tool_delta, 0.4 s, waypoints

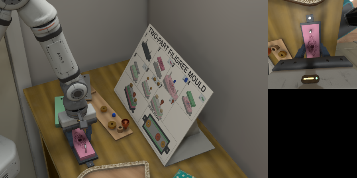R -180 1061 1004, 0 100 -1, -91 0 -42, 50. Base. Camera 1093, 0 65 76, 100 0 0

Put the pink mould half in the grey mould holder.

R500500501500500500510 B500500500
